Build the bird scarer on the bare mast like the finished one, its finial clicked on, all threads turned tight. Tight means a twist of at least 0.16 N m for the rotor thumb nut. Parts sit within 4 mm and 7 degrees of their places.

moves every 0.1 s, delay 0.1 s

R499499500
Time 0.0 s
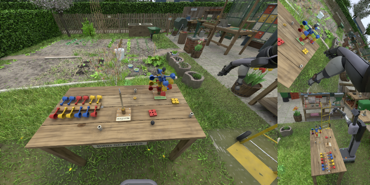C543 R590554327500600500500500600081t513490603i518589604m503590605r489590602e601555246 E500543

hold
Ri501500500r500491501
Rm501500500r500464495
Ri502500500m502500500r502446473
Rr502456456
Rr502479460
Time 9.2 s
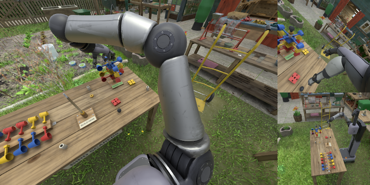C550 R452562353487598516575500566081t513491604i520587605m505588605r491534556e510520300 E467550

R500534499t500504501i500497501m500499500
R500551499m500498500e502512513
R500566499e500517516
R500575500i500499500e497520518
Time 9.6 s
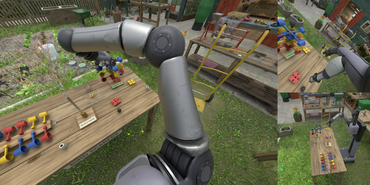C550 R452575353487598516575500566077t513495605i520584606m505585605r491534556e510523303 E467550

R500580499e493523518
R500582499e489526518
R500582498e486529517
R500582498e483532516
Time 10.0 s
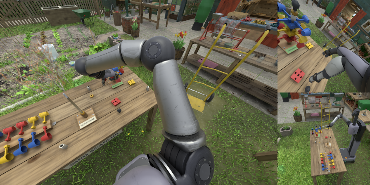C550 R452600353487598516575500566076t513495605i520583606m505584605r491534556e507531309 E467550

R500582499e481536515
R500581499
R498576500
R497569502500500501500
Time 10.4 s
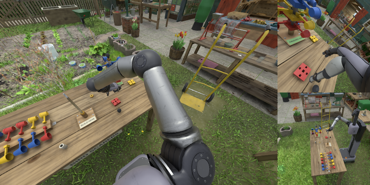C550 R452625353487598516575500566076t513495605i520583606m505584605r491534556e501542313 E467550

R495559504e481539507
R495551504
R496540504
R496531503
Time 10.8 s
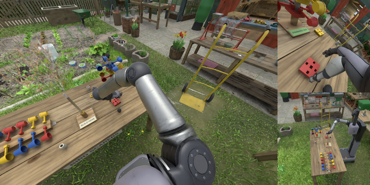C550 R451643355486598515575500566076t513495605i520583606m505584605r491534556e495553314 E467550

R497519502
hold
hold
hold
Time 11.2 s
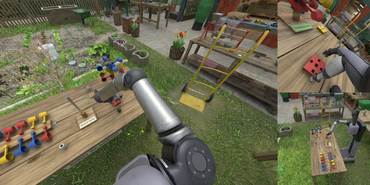C550 R450648356486598515575500566076t513495605i520583606m505584605r491534556e493557314 E467550

hold
R499505499t500504500i500497500m500496500
R498511499500499499500t500504501i500499500m500498500
R498516500t500502500i500498500m500497500
R498516500t500503500i500499500m500498500
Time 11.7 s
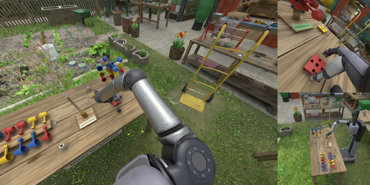C550 R450651356486598515575500566071t513498605i520581606m505582605r491534556e492559314 E467550

R499512500t500509501i500496501m500495500r500500498
Rt499500500i501500500m500499500r501500500
Rt500498499i500500499
Rt500499499i500499499m500496500r500500501
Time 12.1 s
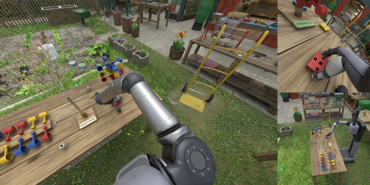C550 R450654356487598515575500566066t512501605i520580606m505579605r492534555e491562314 E467550

Ri500497499
Rt500504500i500495500m500495500
Rt500504500i500494500m500495500
Rt500504500i500494500m500495500
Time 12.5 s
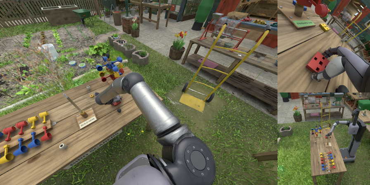C550 R450654356487598515575500566060t513503605i520576605m505574605r492534556e491562314 E467550

Rt500504500i500494500m500495500
Rt500499500i500498500m500501500
Rt500506500i500498500m500498499r500500499
Rt500512500i500496500m500496499r500500498
Rt501517499i499493500m500493499r500500497
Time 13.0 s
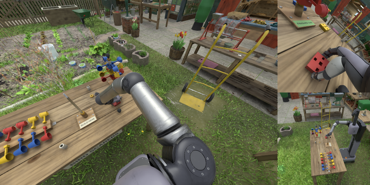C550 R449654356487598515575500566055t513505605i520572605m505572605r492534555e491562314 E467550

Rt501515499
R500494499t501515499i499491500m500492499r500500498
R500488499r500500498
R500478499r500500498e507487502
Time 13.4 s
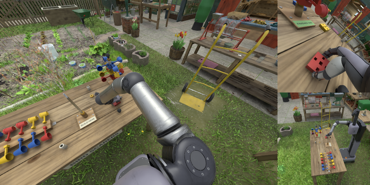C550 R449653356487598515575500566053t513506605i520571605m505571605r492534552e491561314 E467550

R500471499r500500498
R500471500
R500475499r500500498
R499483499
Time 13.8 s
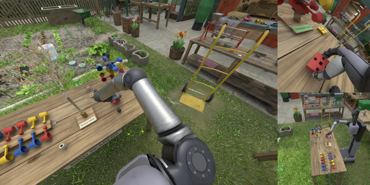C550 R449644356486598515575500567053t513505605i520571605m505571605r492534549e494556314 E467550

hold
Rr500501498
hold
hold
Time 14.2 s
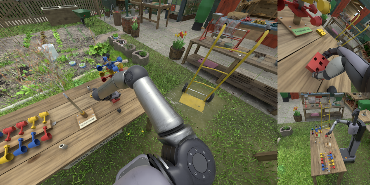C550 R449642356486598515575500567053t513505605i520571605m505571605r492535547e494554314 E467550

hold
Rr500501499
R500495499
R500488499
R496476497500495500500
R490465493500488499500
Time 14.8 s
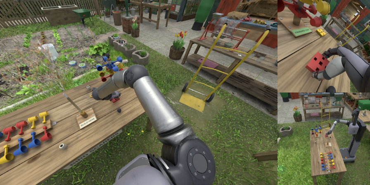C550 R449640356486598515574500567053t513505605i520571605m505571605r492536546e495552314 E467550

R481455488499478498500e511470494
R473447484499469497500e514467493
R467443481498461498500
R463440480498457498500
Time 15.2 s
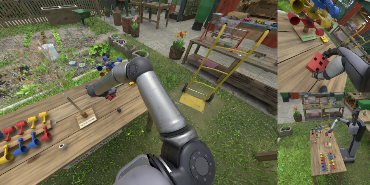C550 R442625352485598510553499585053t513505605i520571605m505571605r492536546e499542312 E467550

R462439478498455499500
R461439478499454500500
R461439478499454502500e523481497
R461439478499454503500e523488500
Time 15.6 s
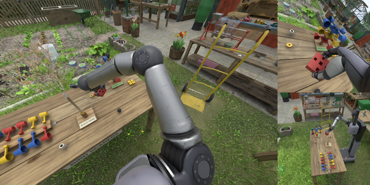C550 R430607346483599500507501600053t513505605i520571605m505571605r492536546e505533309 E467550

R462439479499455504500e520494503
R462440479500455505500e516499505
R464447479500459505500
R466458480500466505500
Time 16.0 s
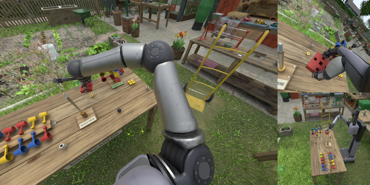C550 R417587338481598489456501590053t513505605i520571605m505571605r492536546e510532310 E467550

R469472481500476504500
R473486482500485503500
R479495484
hold
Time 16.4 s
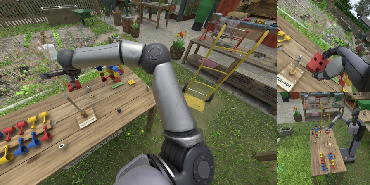C550 R409582333480597486442500581053t513505605i520571605m505571605r492536546e507534310 E467550

hold
hold
hold
hold
R494500494501500500500
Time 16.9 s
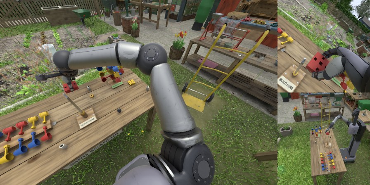C550 R408582332480597486441500581053t513505605i520571605m505571605r492536546e506534310 E467550

R488500489501500499500
R482500483502500499500
R478501480e478501490
R479503481502500499500e479503491
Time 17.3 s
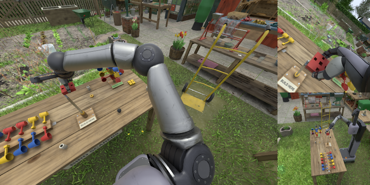C550 R403583328481597487441499581053t513505605i520571605m505571605r492536546e501533308 E467550

R483505484
R489509489501500499500
R494512494
R498517497
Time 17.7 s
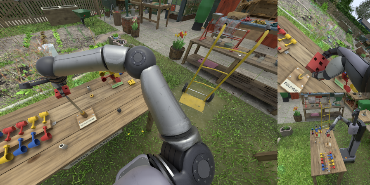C550 R399585325482598488441499581053t513505605i520571605m505571605r492536546e497534306 E467550

R500521499
R500522499
R500521499
R500519498
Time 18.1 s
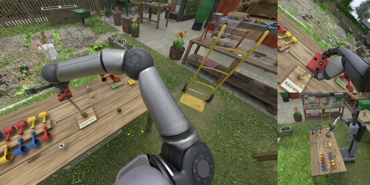C550 R399591325482598488441499581053t513505605i520571605m505571605r492536546e496536306 E467550

R500516498
hold
R500505499
hold
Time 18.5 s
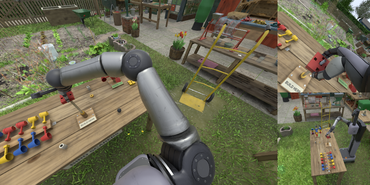C550 R399596325482598488441499581053t513505605i520571605m505571605r492536546e495537307 E467550

hold
hold
R500505499
R500509499499500501500e501506504
R501511500497500505500e506507508
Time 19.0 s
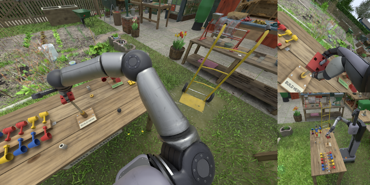C550 R399597325482598488441499581053t513505605i520571605m505571605r492536546e495537307 E467550

R502509500493500509500e512508512
R503507500490500514500e518509515
R503505501488500516500e521510516
R503504501488500516500e520511515
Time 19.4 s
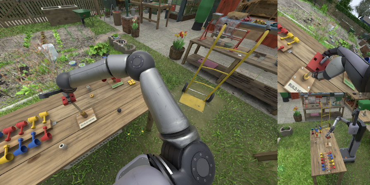C550 R399600325470593480441499581053t513505604i520571605m505571605r492536546e499540311 E467550

R502504500490500513500e517511513
R501503500493500509500e511507508
hold
hold
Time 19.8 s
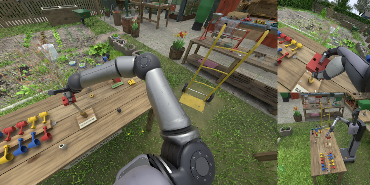C550 R399600325460587471441499581053t513505604i520571605m505571605r492536546e503542314 E467550

hold
hold
R500508499
R500516499501500499500
R500531498
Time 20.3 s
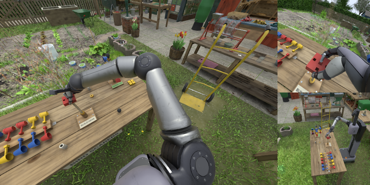C550 R399601325459587471441499581053t513505604i520571605m505571605r492536546e503543314 E467550

R499543499501500498500e489518503
R499552499501500498500e487524504
R499557499502500498500e485529504
R499557498502500498500t500516499i500492499m500493500e486532504
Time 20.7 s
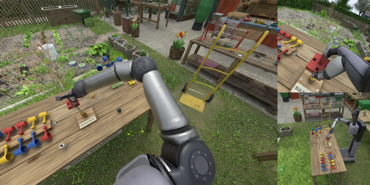C550 R399614325461588472441500581053t513505604i520571605m505571605r492536546e499549315 E467550

R500555498502500498500e487532503
R500545498501500498500
R500535499
R500524499
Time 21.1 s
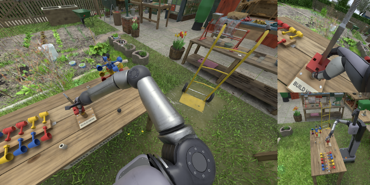C550 R399631325463589474441500581053t512505604i520571605m505571605r492536546e496558316 E467550

R500517499t500512500i500494500m499494500
R500510499t500504500i500498500m500498500
Rt500499500i500501500m500501500
Rt500498500i500502500m500502500
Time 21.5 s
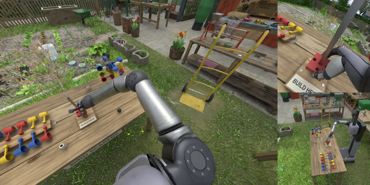C550 R399636325463589474441500581055t512505604i520572605m505572606r492536546e495561316 E467550

Rt500497500i500503500m500503500
Rt500496500i500504500m500504500
Rt500492500i500510500m500509500r500499504
Rt500494500i500508500r500498506
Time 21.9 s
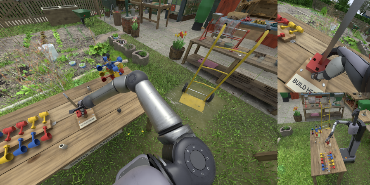C550 R399637325463589474441500581062t512501605i520575605m505575606r492536546e495561316 E467550

Rr500498507
hold
Rr500500503
Rr500500502
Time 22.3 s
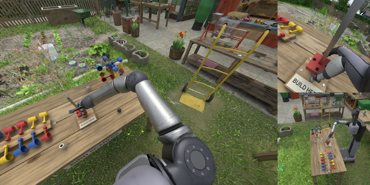C550 R399637325463589474441500581074t512496604i520582605m505582606r492534555e495561316 E467550

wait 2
R502493501
R506485503
R512475507
R518467511t500504500i500495500m500497499
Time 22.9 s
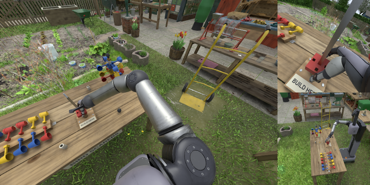C550 R400634326463589474441500581074t512496604i520582605m505582606r492534555e497558316 E467550

R525464512501499500500t500512500i500487500m500489499
R532465510502497500500t500512500m500489500
R540474498505492499500t500511500i500488500m500488500
R548486485507487499500t500511500i500488500m500488500
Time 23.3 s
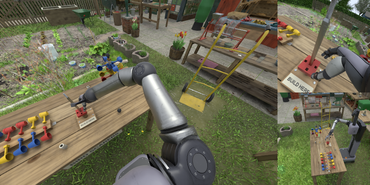C550 R408624329464590474440499580053t513506605i520571605m505572605r492534555e506550318 E467550

R556496471510482498500t500511500i500488500m500488500
R562502463511479498500t500510500i500495500m500489500
R562503460511478497500t500508500i500495500m500495500
R557504462509479497500t500504500m500497500
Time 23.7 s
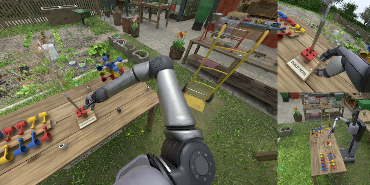C550 R425622322470593478426492567029t512518605i520559605m505559605r492534555e524547320 E467550

R545503469507483498500t500500499i499499500
R531503477505487498500t501505499i499497499m500496499r500500499
R518502486t500502500i500499500m500499500r500500501
hold
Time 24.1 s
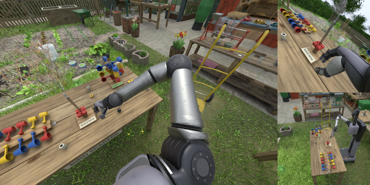C550 R439624313475595480416489552022t513522604i520556605m505556605r492534555e534547320 E467550

Rr500500501
Rm500501500
hold
hold
B501502501
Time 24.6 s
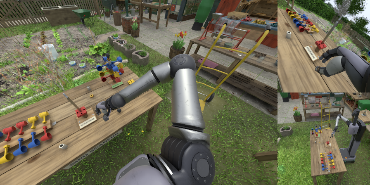C550 R441624312477595480414489551022t513522605i520556605m505557605r492533556e535547319 E467550

B503508504
B507516508
B511525512
B514533516
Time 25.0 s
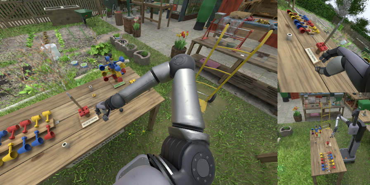C550 R440624312476595480414489551022t513522605i520556605m505557605r492533556e536546319 E467550

B517541520
B520548523
B522554526
B524559528
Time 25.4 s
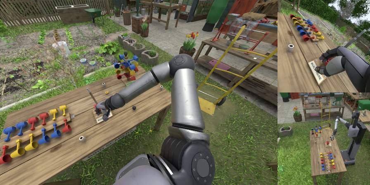C550 R440624312476595480414489551022t513522605i520556605m505557605r492533556e534546319 E467550

B526563530
B527565531
B527566532
B526567532
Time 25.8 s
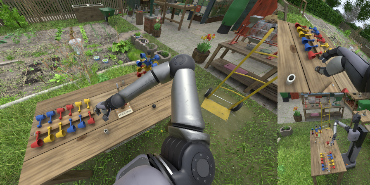C550 R441624312477595480414489551022t513522605i520556605m505557605r492533556e535546319 E467550

B526566532
B525563531
B525560529
B523556527
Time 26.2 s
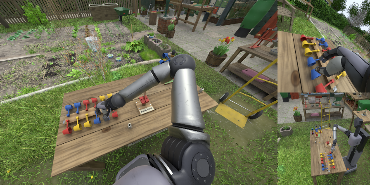C550 R441624312477595480414489551022t513522605i520556605m505557605r492533556e535546319 E467550

B521550524
B518543521
B515536518
B512528514
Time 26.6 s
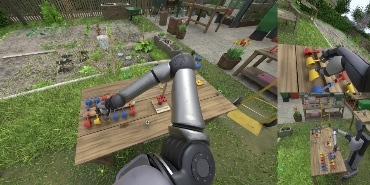C550 R441624312477595480414490551022t513522605i520556605m505557605r492533556e535546319 E467550

B508520510
B505511505
hold
hold
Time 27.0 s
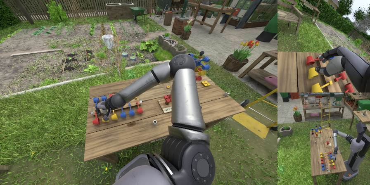C550 R441624312477595481414490551022t513522605i520556605m505557605r492533556e535546320 E467550

hold
hold
hold
R499500505501497499500
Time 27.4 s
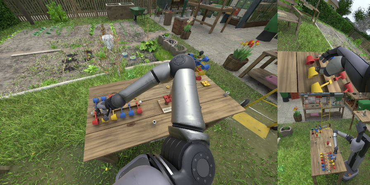C550 R441624312477595480414489551022t513522605i520556605m505557605r492533556e535547319 E467550

R500502513503493499500
R500504528505485498500
R499506544508478497500
R499507563511469495500e433458476
